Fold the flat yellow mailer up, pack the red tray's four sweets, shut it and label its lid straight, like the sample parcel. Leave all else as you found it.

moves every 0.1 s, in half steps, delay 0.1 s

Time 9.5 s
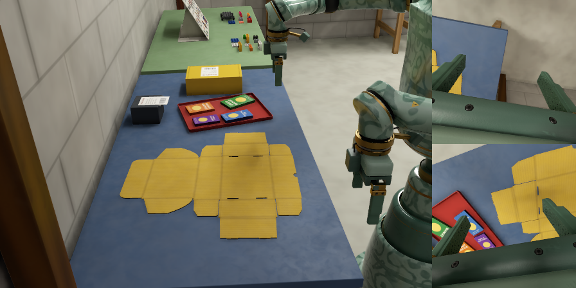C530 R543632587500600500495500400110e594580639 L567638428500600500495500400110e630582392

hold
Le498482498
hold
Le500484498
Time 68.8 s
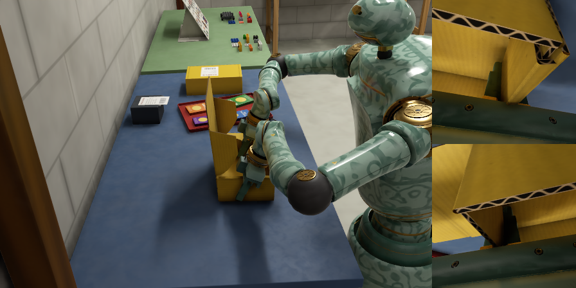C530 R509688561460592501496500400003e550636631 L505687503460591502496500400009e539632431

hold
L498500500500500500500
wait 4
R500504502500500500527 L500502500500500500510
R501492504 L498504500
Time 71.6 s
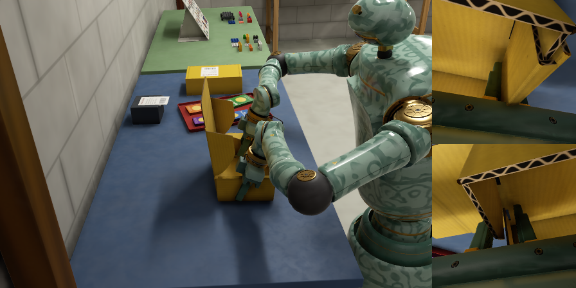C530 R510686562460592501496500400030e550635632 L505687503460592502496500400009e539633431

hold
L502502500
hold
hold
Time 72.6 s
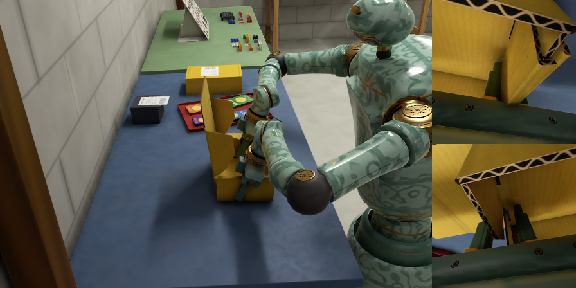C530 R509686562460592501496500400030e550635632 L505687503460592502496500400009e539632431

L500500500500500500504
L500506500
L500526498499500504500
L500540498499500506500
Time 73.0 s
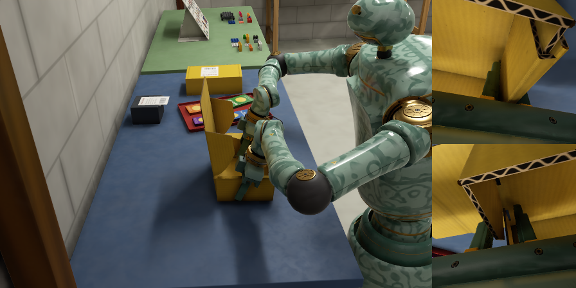C530 R509686562460592501496500400030e550635632 L505687503460592502496500400013e539632431

L502544498
L503546495
hold
hold
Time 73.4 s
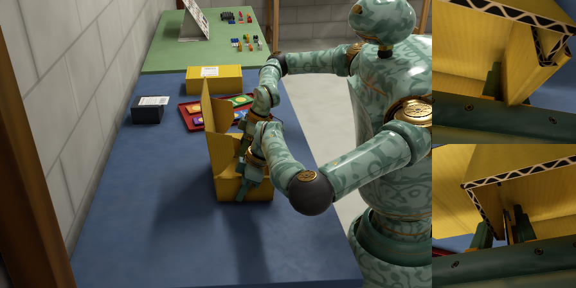C530 R510686562460592501496500400030e550635632 L505688503461592503495501400013e539633430

hold
L497524497
L497506497496498511509
L497496497
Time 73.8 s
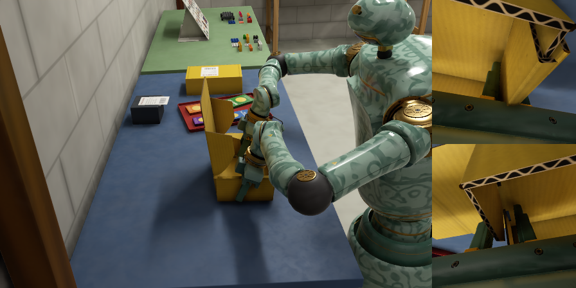C530 R509686562460592501496500400030e550635632 L505687503462593502496501400013e539633431

L498490498500500510506
L498490498500500508500
L500492498
L500494500
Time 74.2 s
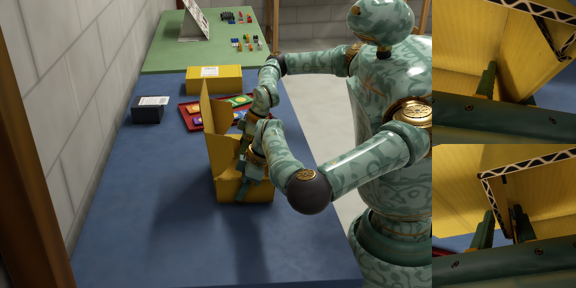C530 R509686562460592501496500400030e550635632 L505686503459591502496500400024e539632430

hold
hold
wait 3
L504500499
hold
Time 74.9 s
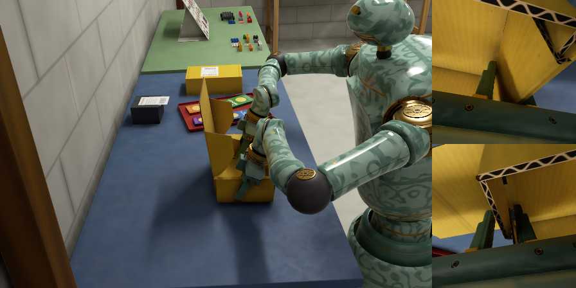C530 R509686562460592501496500400030e550635632 L505685503458591502496500400024e539631430

hold
hold
L502500500500500500490
L502500500500500500490
L500500502500500500490
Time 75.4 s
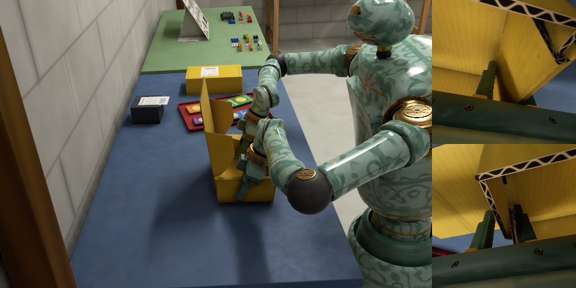C530 R509686562460592501496500400030e550635632 L505685503458591502496500400020e539631430

L500500502500500500494
hold
hold
hold
L502502500
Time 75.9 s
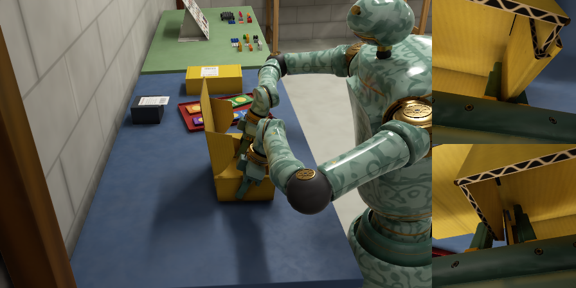C530 R509686562460592501496500400030e550635632 L505685503458591501496500400009e539632430

hold
hold
hold
L500508500
L500518500
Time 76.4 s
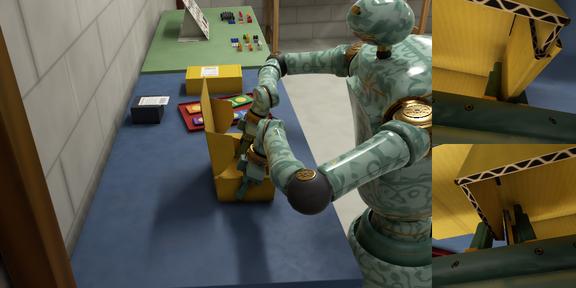C530 R509686562460592501496500400030e550635632 L505686503458591502496500400009e539632430

L500526500
L502532500
L502536500
L502540500
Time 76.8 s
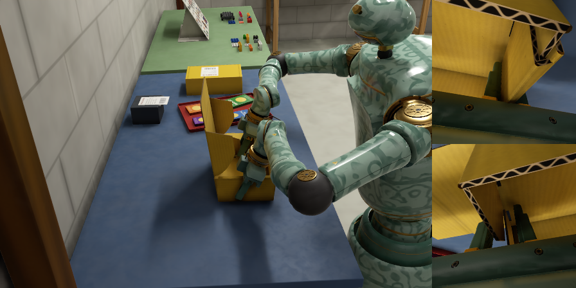C530 R510686562460592501496500400030e550635632 L505686503457590502496500400009e539632430

L502540500
hold
hold
hold
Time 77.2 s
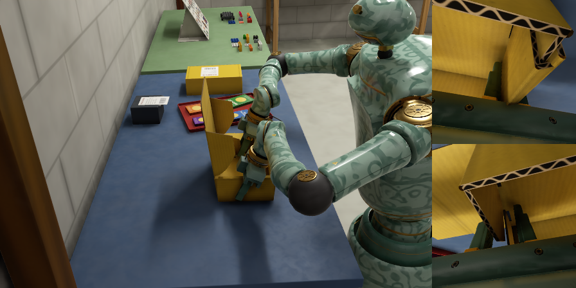C530 R510686562460592501496500400030e550635632 L505687503458591502496500400009e539633430

hold
hold
hold
hold
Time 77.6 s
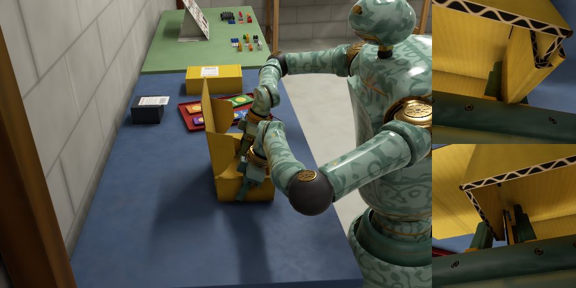C530 R510686562460592501496500400030e550635632 L505687503459591502496500400009e539633430

hold
hold
hold
hold
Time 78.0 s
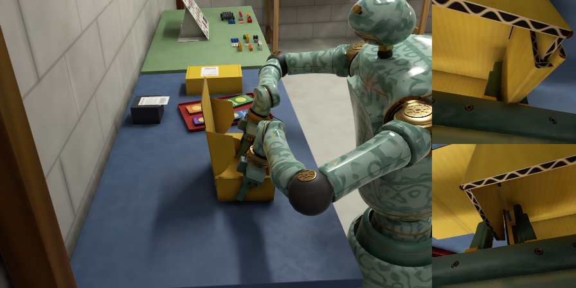C530 R510686562460592501496500400030e550635632 L505687503459591502496500400009e539633431

hold
hold
hold
hold
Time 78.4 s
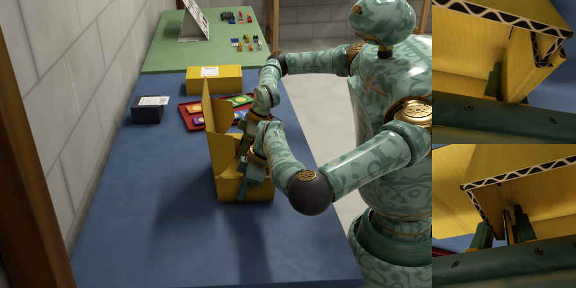C530 R510686562460592501496500400030e550635632 L505687503459591501496500400009e539633431

hold
hold
hold
hold
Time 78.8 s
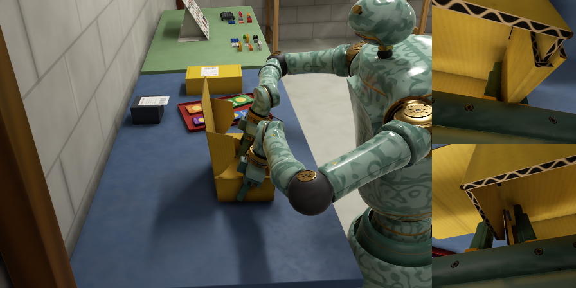C530 R510686562460592501496500400030e550635632 L505687503459591501496500400009e539633431

L498534498501500504496
L498536498501500504497
L498538498
L498540498
L498542498
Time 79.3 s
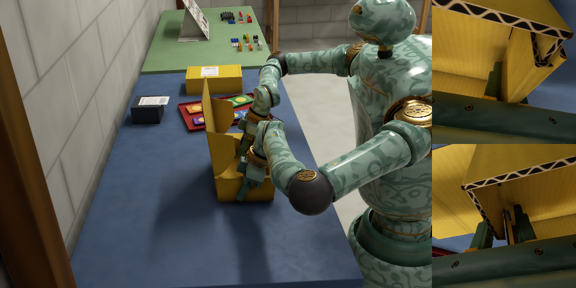C530 R510686562460592501496500400030e550635632 L505687503459591501496500400009e539633431

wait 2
L496542499500500508500
L494540499501500512500
L492540500501500514500
L492538500501500516500
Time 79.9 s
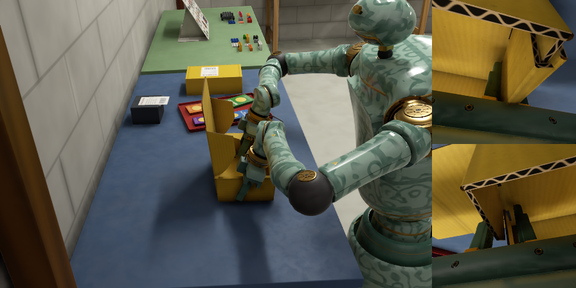C530 R510686562460592501496500400030e550635632 L505687503459591501496500400009e539633431

hold
L491538498499500516500
hold
hold
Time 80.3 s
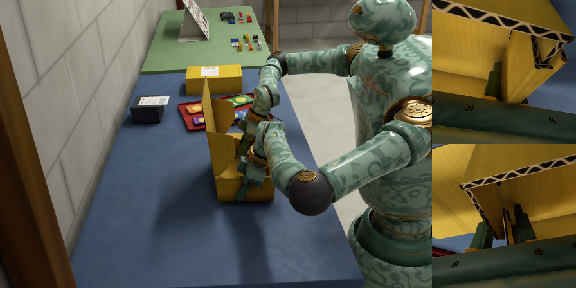C530 R510686562460592501496500400030e550635632 L505687503458591501496500400009e539633431

L491540498501500514505
L494540499501500514503
L493542497501500512500
L495542497498500509500
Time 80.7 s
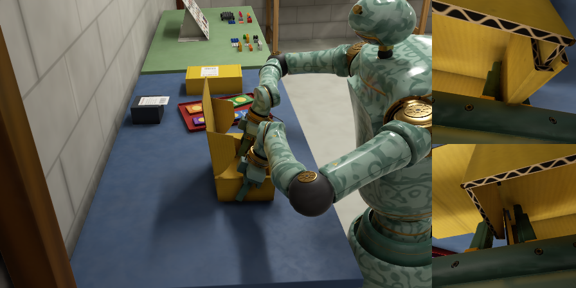C530 R510686562460592501496500400030e550635632 L505687503458591503496501400012e539633430

L495542497
hold
hold
hold
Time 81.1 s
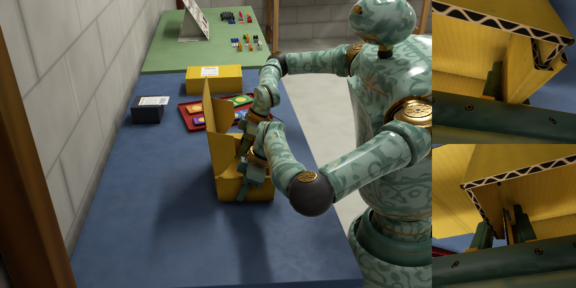C530 R510686562460592501496500400030e550635632 L505687503459591502496501400012e539633430

hold
hold
hold
hold
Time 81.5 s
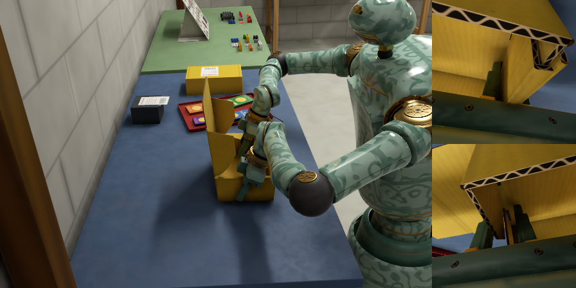C530 R510686562460592501496500400030e550635632 L505687503459591503496501400012e539633430

hold
hold
hold
hold
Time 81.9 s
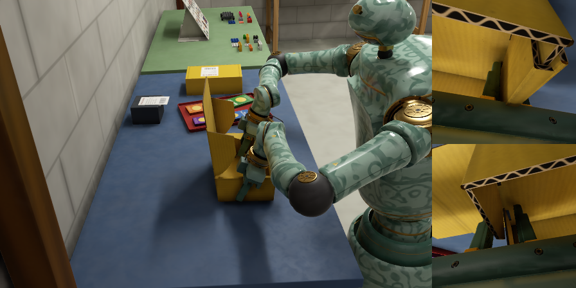C530 R510686562460592501496500400030e550635632 L505687503459591503496501400012e539633430

R496494499 L497526497497498507497
R500482500 L499514496499498504500
R514454499 L498510498499500506500
R527426500
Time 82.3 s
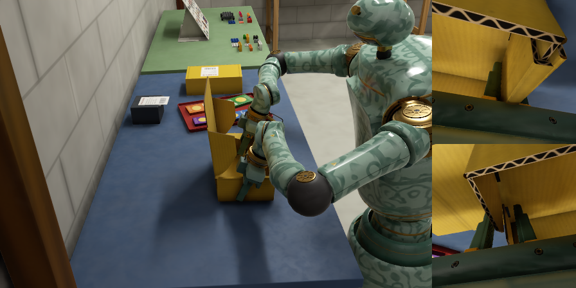C530 R510683562460592501496500400030e549634632 L506687503460592502496501400009e539633430

R532422505502500498500
R528434516501500494487
R514464548499500488500
R500494578500502482492
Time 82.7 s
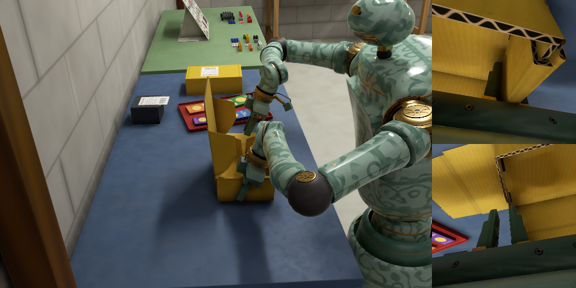C530 R516667565462593501497500400017e550622635 L505687503460591502496500400009e539633430

R496506593500502480500
R495508591500500482493
R499520588500500482500
R500532584500500480500
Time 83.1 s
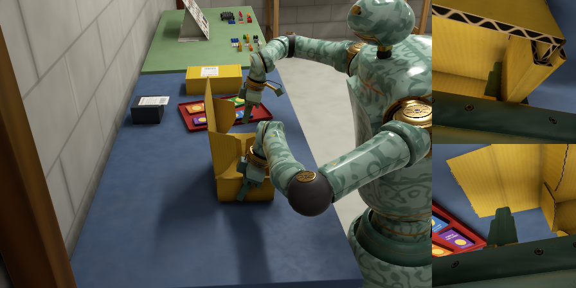C530 R515668585476597501496500400000e561622647 L505687503460591502496500400009e539633430

R500544578499500478500
R502556573499500478500
R504562573499500478500
R502558567500500480500
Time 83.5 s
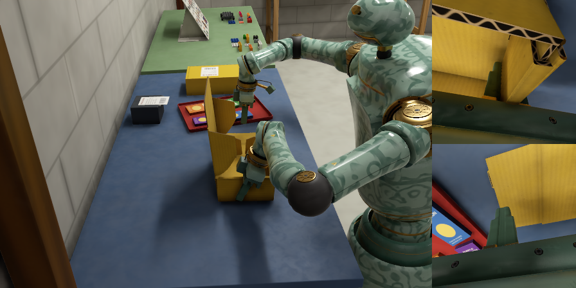C530 R515679602493600500496499400000e570625653 L505687503460591502496500400009e539633430

R502534538
R501510512502500498500
R500500500
hold
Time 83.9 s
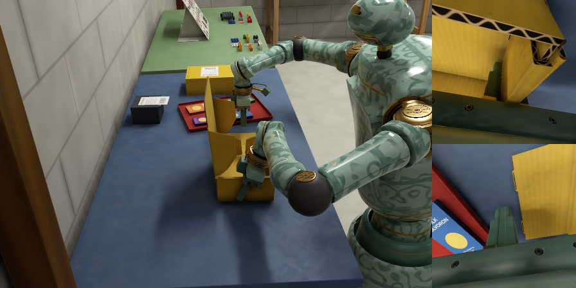C530 R516685609500600500496500400000e573628655 L505687503459591502496500400009e539633430

hold
hold
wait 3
R498514492
R497528486
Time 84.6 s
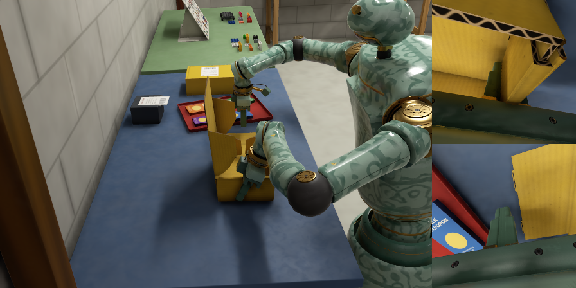C530 R516685609499600500496500400000e573628655 L505687503459591502496500400009e539633430

R497528486
R499518486
R499508484
R499502484
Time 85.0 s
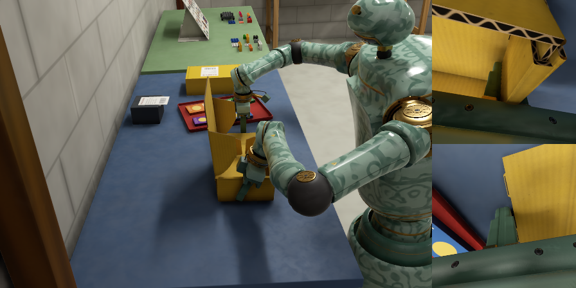C530 R515690606500600500496500400000e571630653 L505687503459591502496500400009e539633430

R499498486
R500492492500500500500
R500476490506500499500
R499460486514500499500
